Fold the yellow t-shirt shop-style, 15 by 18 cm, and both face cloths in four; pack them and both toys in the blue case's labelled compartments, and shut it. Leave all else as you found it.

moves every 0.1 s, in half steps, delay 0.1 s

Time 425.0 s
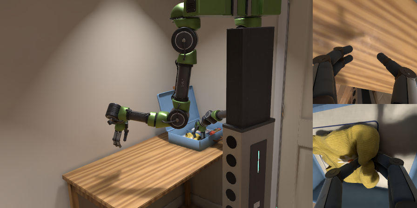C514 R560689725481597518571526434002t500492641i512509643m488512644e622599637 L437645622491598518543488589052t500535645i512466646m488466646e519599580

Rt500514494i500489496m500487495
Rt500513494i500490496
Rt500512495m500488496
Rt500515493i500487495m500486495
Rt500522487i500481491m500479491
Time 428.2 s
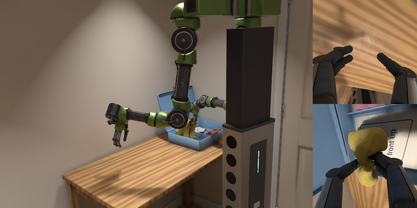C514 R545654739470592527567540438000t500492641i512508644m488511644e620599640 L437645622491598517543488589052t500535645i512466646m488466646e519599579

R475474524
R481480518503500503500
R491488510
hold
hold
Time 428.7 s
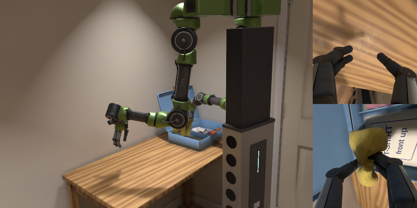C514 R541651742469591529566542438000t500492641i512508644m488511644e618599644 L437645622491598517543488589052t500535645i512466646m488466646e519599579

hold
hold
hold
hold
hold
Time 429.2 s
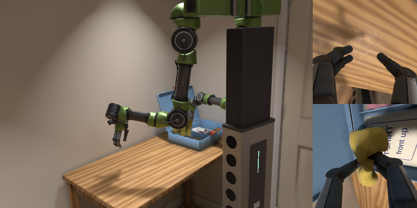C514 R541651743469591529566542438000t500492641i512508644m488511644e618599644 L437645622491598517543488589052t500535645i512466646m488466646e519599579

hold
hold
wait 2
R492500506
R483502516501502502500
R477508523503502503500
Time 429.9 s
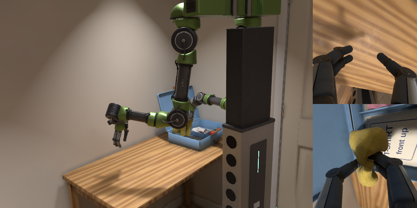C514 R541651743469590529566543438000t500492641i512508644m488511644e617599645 L437645622491598517543488589052t500535645i512466646m488466646e519599579

R477516523503500503500
R486522515505500505500
R495526503505500505500i500481490
R511530491507500506500
R519530482507500506500
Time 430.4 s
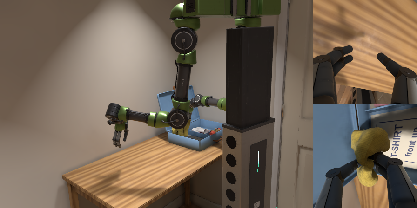C514 R537655747466589532565546439000t500492641i512507644m488511644e615599647 L437645622491598517543488589052t500535645i512466646m488466646e519599579

R527528478507500506500
R528522474505500505500
R530518473503500505500
R531514471503500505500
R533514472503500503500
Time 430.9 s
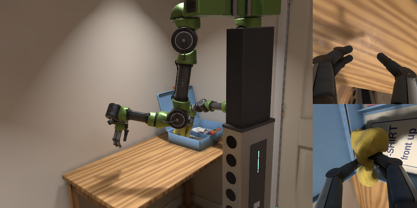C514 R542660742463586535563551441000t500492641i512507644m488511644e620599641 L437645622491598517543488589052t500535645i512466646m488466646e519599579

R533516470503500503500
R531518469503500503500
R530518473
R528522473
R528522474
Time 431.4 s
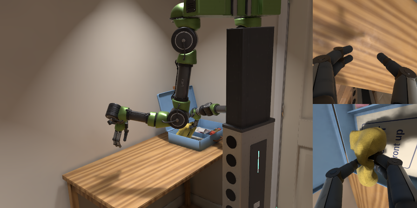C514 R549664736461585536562553442000t500492641i512507644m488511644e624599635 L437645622491598517543488589052t500535645i512466646m488466646e519599579

R528526474
R527524476
R527526476
R525528476
R525530478498500499500
